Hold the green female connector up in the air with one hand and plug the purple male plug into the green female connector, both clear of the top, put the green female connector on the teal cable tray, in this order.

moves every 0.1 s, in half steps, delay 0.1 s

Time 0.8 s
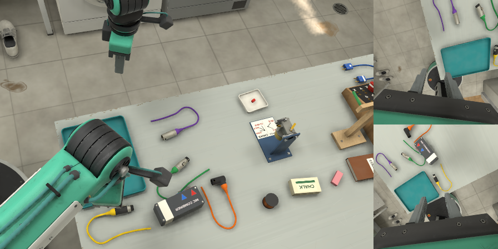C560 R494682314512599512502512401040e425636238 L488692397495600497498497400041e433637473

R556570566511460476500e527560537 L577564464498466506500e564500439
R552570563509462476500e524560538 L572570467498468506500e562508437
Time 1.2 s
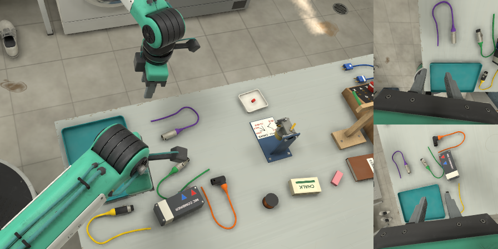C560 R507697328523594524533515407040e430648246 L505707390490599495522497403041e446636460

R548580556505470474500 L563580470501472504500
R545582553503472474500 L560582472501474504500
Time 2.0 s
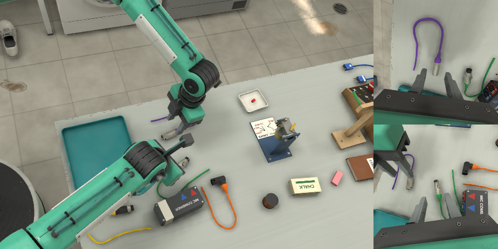C560 R526731349539583539569502428040e435674266 L526734381485598492550501413041e463649438

R505512506500496494500
hold
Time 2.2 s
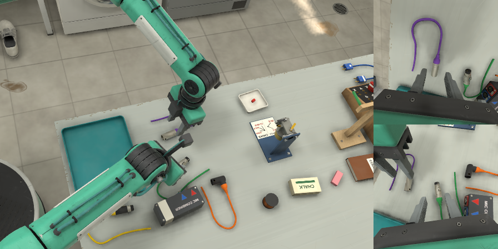C560 R527734351540582541571500430040e435677268 L526735381485599492550500414041e464649437

hold
hold
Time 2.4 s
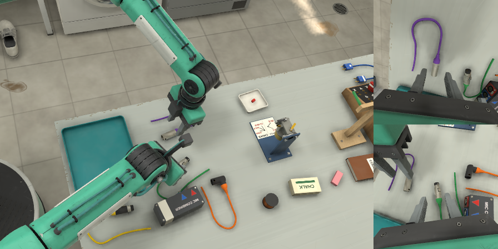C560 R528734351540582540571500430040e435678269 L527735381485599492550500413041e464649437

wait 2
R494496498 L496494499
hold
R497496497
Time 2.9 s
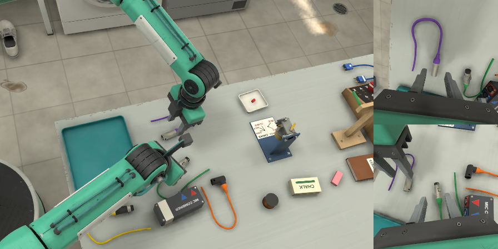C560 R527734351540582540571500430040e435678268 L526734381485599492550500414041e464649438

R497496497 L496496499
hold
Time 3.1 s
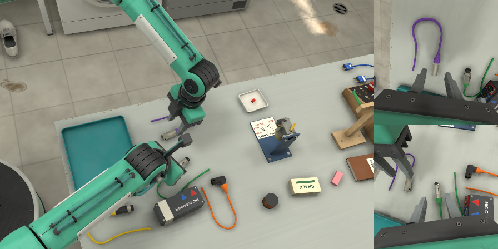C560 R527734351540582540571500430040e435677268 L526734381485599492550500414041e464649438

R496498499 L496498499
R500506500 L496508499
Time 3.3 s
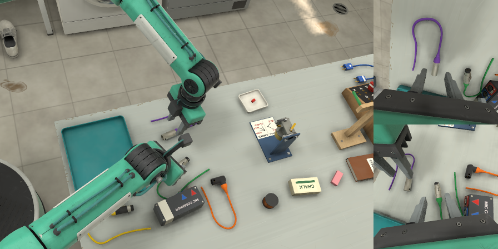C560 R527734351540582540571500430040e435677268 L526734381485599492550500414041e463649438

R504518501 L496520499
R510532503e496520528 L498534499
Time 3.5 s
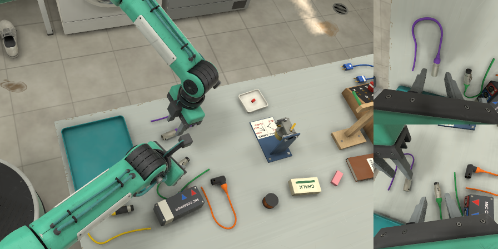C560 R528735351540582540571500429040e435678269 L526735381485599492550500414041e464649438

R512542503502498499500e500524535 L498542499499500502500
R511542505e497528539 L496540499
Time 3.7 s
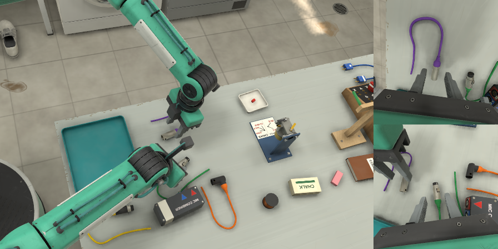C560 R529739351540582541571500430040e435680271 L526740381485598492550500413041e464651437

R507534504 L494532498
R503522505 L494520498
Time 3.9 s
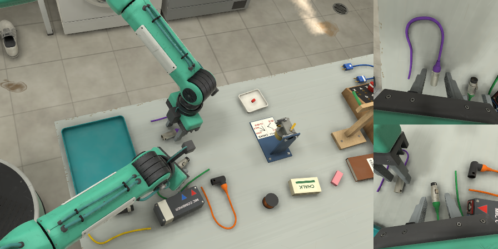C560 R531744352540582542572500430040e434682274 L526744381484598491550500413041e465654436

R499514502 L496510499
R498504501
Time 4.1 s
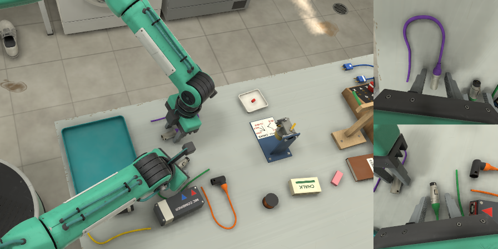C560 R531747353540582542572500430040e434684276 L526746381484598491550500413040e465655436

hold
hold
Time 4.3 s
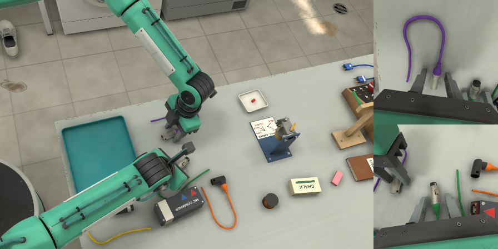C560 R531747353540582542572500430040e434685277 L526746381484598491550500413040e465656436

R496498499500500500460 L499500498500500500460
hold
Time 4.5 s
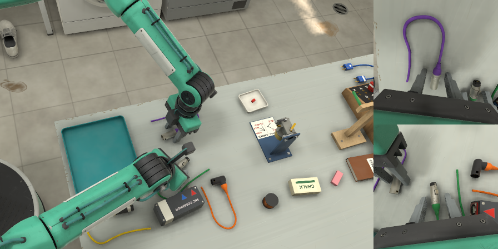C560 R531747353540582542572500430040e434685277 L526746381484598491550500413037e465656436

L496500501
R496496499
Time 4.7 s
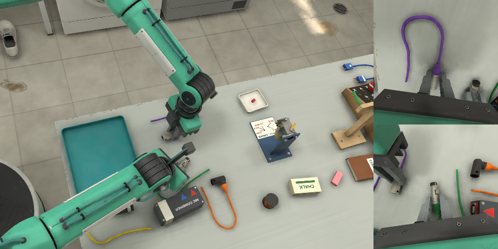C560 R531747352540582542572500430018e434685277 L526746380484598491550500413018e465656436

L496500501
hold
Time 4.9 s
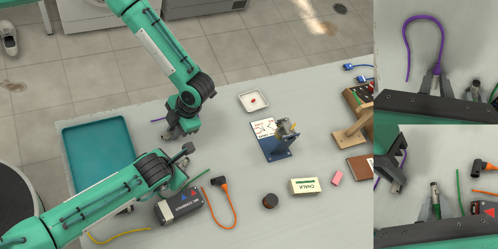C560 R531747353540582542572500430017e434685277 L526746381484598491550500413018e465656436

hold
R499486498 L498490499
R496474499 L498476499
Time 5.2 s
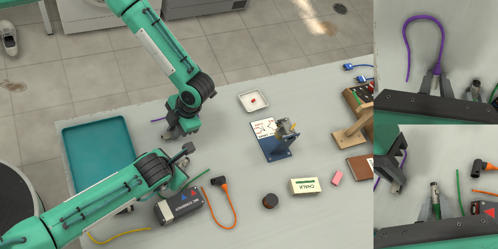C560 R531747353540582542572500430017e434685277 L526746381484598491550500413018e465656436

R495454496 L497452497501498498500e498478501
R490438493 L493434494499498498500e494466505
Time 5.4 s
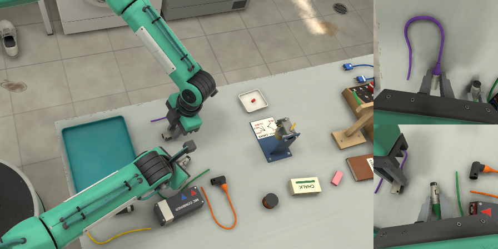C560 R531744353540582542572500430017e434684277 L526743381484598491550500414018e465655436

R480426482503500503500 L490416485495496494500
R469424470505502506500 L486406477492492493500
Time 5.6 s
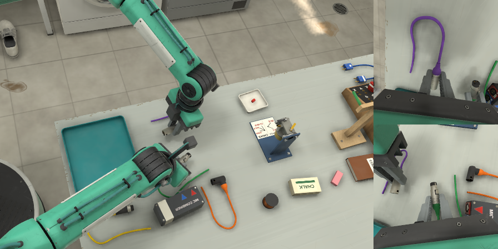C560 R530737352540582542572500430017e435680274 L526736380486599490551499414018e464651438

R455426455508502507500e496466420 L480402463486488490500
R440430447512500510500e488468405 L472404452481486486500
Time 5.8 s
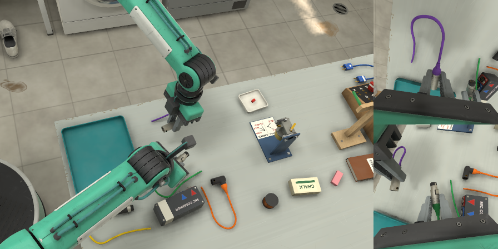C560 R527729348539581543571504429017e435677267 L524726377489598486554494416018e462646441

R431432444513500512500 L465414442478484483500
R425434451514502515500 L463426435476482483500e474474532
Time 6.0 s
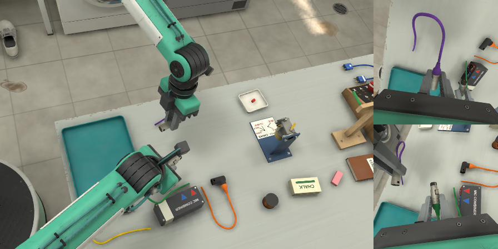C560 R520722342536581547570509429017e434672256 L521716371496597478558484420018e458642445

R416440467518502518500 L462444437477484485500e479476523
R413442483521502521500 L462460443481486488500
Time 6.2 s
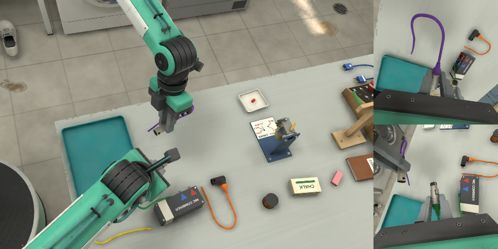C560 R512715338533580551569517429017e431670245 L517709364504595469562473426018e455639449

R422452502519500522500 L467480457488492492500
R433464516517500520500 L474490469493496496500
